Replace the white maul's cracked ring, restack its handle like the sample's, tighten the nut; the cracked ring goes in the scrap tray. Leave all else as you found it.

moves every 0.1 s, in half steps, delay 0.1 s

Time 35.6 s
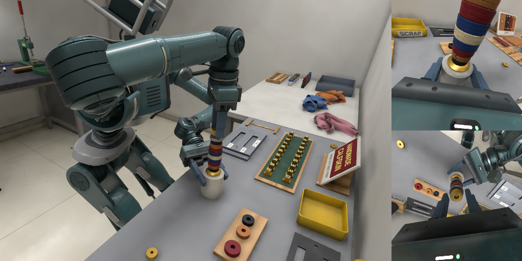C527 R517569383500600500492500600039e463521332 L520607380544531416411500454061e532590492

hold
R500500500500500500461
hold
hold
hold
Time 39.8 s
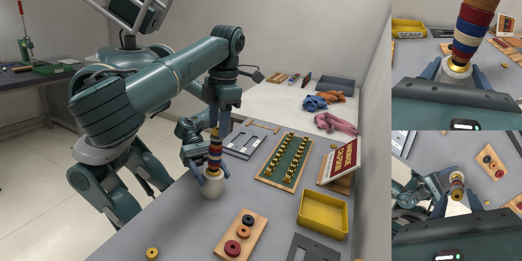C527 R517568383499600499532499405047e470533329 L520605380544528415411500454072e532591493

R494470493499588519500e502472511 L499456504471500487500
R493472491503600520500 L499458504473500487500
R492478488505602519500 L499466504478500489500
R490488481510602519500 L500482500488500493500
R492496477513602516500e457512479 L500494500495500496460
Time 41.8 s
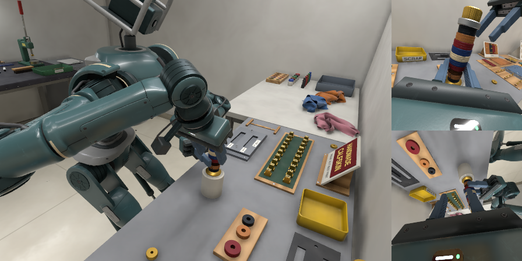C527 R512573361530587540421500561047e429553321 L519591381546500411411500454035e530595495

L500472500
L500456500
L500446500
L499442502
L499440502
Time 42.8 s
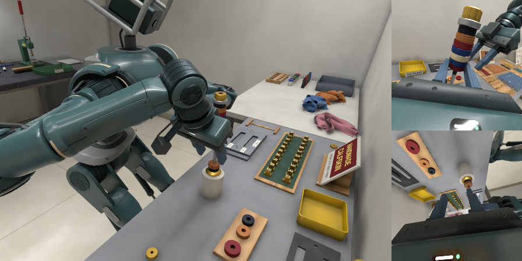C527 R513573361530587540421500561047e429553321 L519568381546500411411500454035e535582491

R502516527 L513482527
R504526545 L522490547
R506532556 L530496561
R508536561 L536498574
R507534559 L538498579
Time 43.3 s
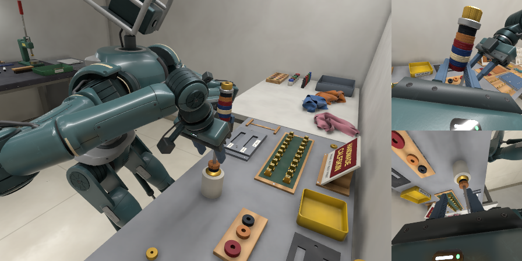C527 R514579372530587540421500561047e431552321 L525565392546500411411499454035e538579501

R503526546 L536498574
R503518531 L531498564
R502510516 L523500545
L516500530
L509500516
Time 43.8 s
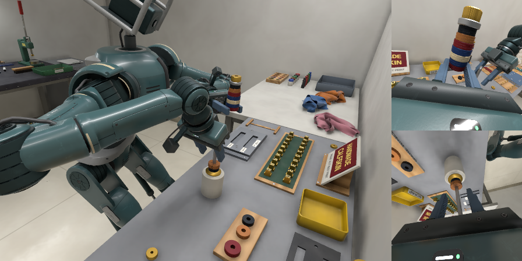C527 R515585381530587540421500561047e436550320 L533565409546500411411499454035e537577526

hold
hold
hold
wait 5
R503512503
R505524508
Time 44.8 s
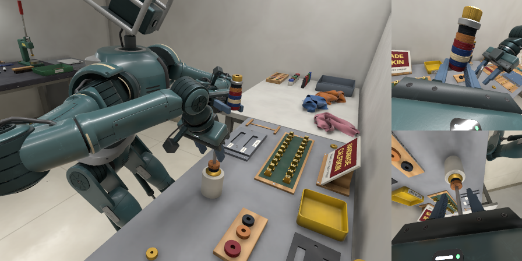C527 R515585381530587540421500561047e436550320 L533565410546500411411499454035e537577527

R508532512
R509534514500502500500
R508530512
R506524511
R504512506e504494500
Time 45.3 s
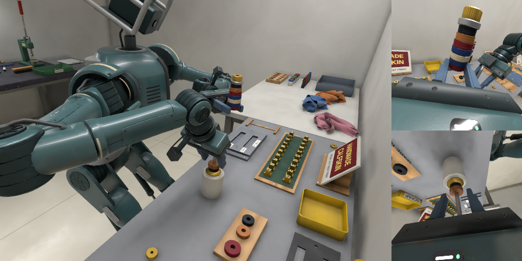C527 R517592384531587539421500562047e438550320 L533565410546500411411499454035e537577527

Re502494501
hold
R500500500500500500460
R500500500500500500460
R500500500500500500460
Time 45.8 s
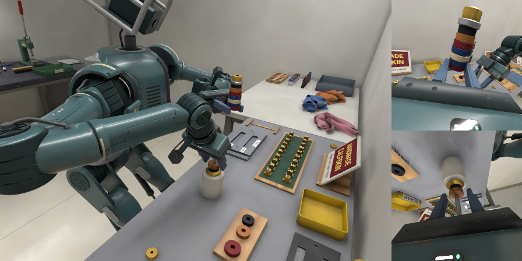C527 R517594384531587540421500562044e439549320 L533565410546500411411499454035e537577527

R500500500500500500465
hold
hold
R500498500
R500482500
R500462500
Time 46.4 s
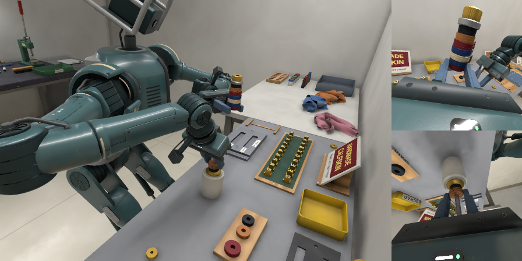C527 R517593384531587540421500562032e439549320 L533564410546500411411499454035e537577527

R500438500
R500422500
R500414500
R499414502e513468505
R499422502
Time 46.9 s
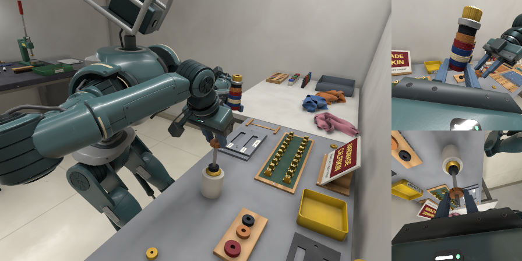C527 R517575384531587539421500562032e441546321 L533565410546500411411499454035e537577527

R504434500
R521458495500502500500
R540484490500504500500
R565514482500508500500
R582536476500512500500
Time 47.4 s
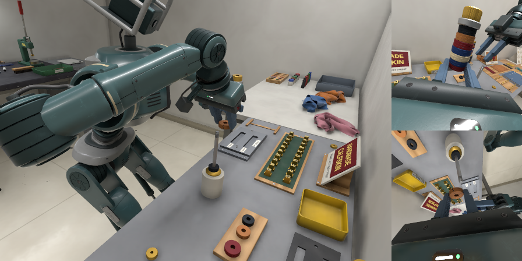C527 R526564382532587539423500564032e448538322 L533564410546500411411499454035e537577527

R591546475501512498500e546490509
R592548474501512498500
R592548474499512497500
R592548474498514499500
R592548474500514500500
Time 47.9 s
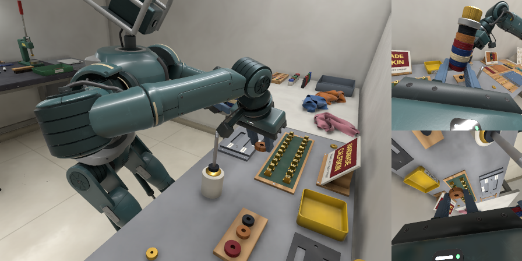C527 R550576375536587535431499572032e463537326 L533565410546500411411499454035e537577527

R594548474501512498500
R593548476499512497500e563504527
R591546475499514497500
R592546474500514500500
R590550473500512500500
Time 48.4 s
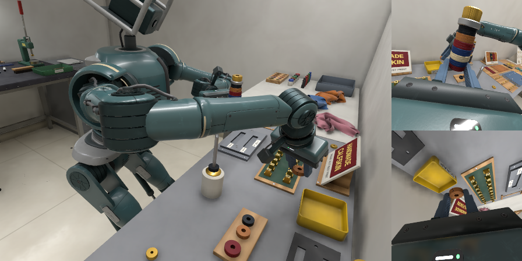C527 R572587369539587531439500579032e477539331 L533565410546500411411499454035e537577527

R582554476499510497500
R569556482499510497500
R544550487
R522540494501504498500
R508522497
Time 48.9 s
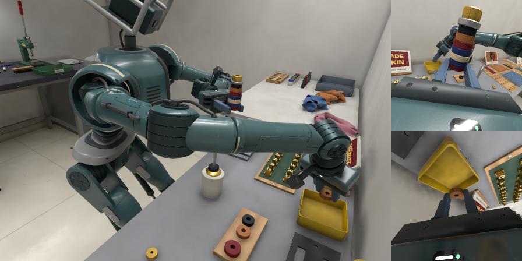C527 R589601364541587528445500583032e492546341 L534565410546500411411499454035e537577527

hold
hold
hold
hold
R496516494499500502500
R492536488
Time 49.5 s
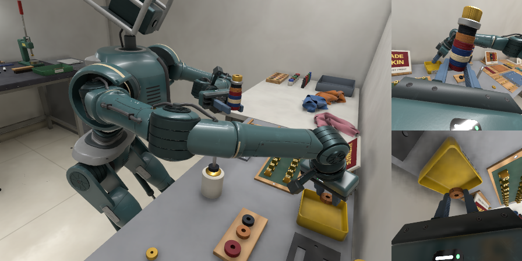C527 R590603364542586528445500584032e493548341 L533564410546500411411499454035e537577527

R494552489
R498556495
R501544498
R500530500
R500514500 L500498500501500498500
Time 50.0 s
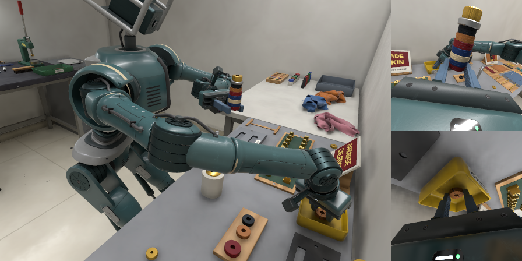C527 R589615362541587528445499584032e493553341 L534565410546500411411499454035e537577527

R498504499498500499513
hold
hold
R500502500
R500500500
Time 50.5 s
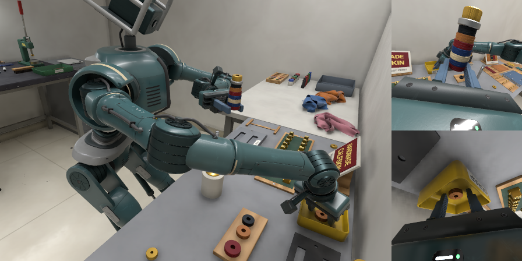C527 R589616362542587527445500584045e493554341 L533564410546500411411500454035e537577527

R500484500
R500464500e500476500
R493438497500498500500
R479428494500496500500
R450446485500490500500
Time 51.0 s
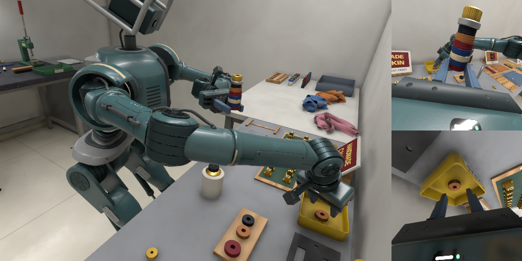C527 R588607362542587527445501583045e492550340 L534564410546500411411500454035e537577527

R421476478500484500500
R406494472502482501500
R404498471502482501500
R402500470500482500500
R402500470500482500500
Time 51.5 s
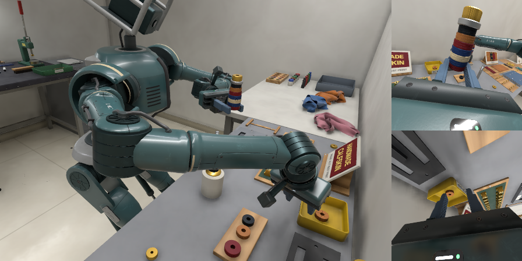C527 R563602355537587534432500574045e469548326 L534564410546500411411500454035e537577527

R404500471499482502500
R403500473499482502500e418504479
R408504473500482500500
R417508476500484500500
R442516484501488503500
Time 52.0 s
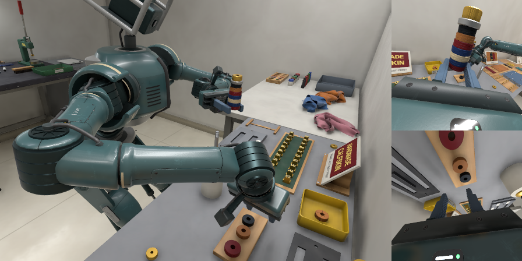C527 R540602348532587538423501563045e451550321 L533564410546500411411500454035e537577527

R467520491 L500500500
R487514495500498500500
hold
R500500500
hold
R500502500
R498512499
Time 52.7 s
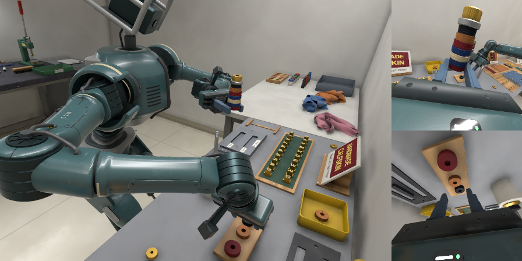C527 R534605346530587540420500560045e443552320 L533564410546500411411500454035e537577527

R499522497
R499530497
R498532499
R498528499502500501500
R498522499
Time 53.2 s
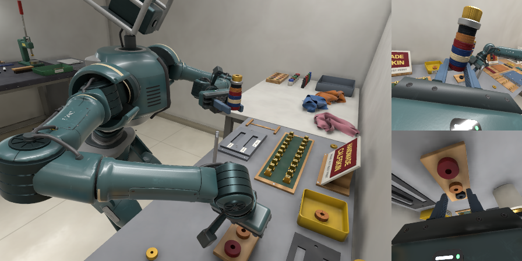C527 R534611346530587540420500560045e443553320 L533564410546500411411500454035e537577527

R501512498
R500504500
hold
R500500500500500500460
R500500500500500500460
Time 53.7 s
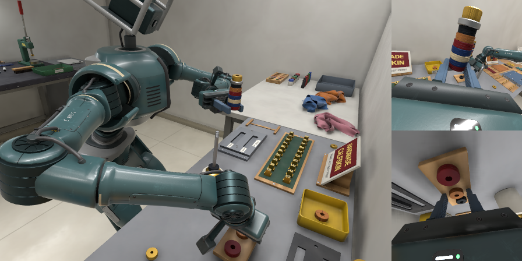C527 R534614346530586540420500560045e444554320 L533564410546500411411500454035e537577527

R500500500500500500460
R500500500500500500464
hold
hold
R500496500
R500480500
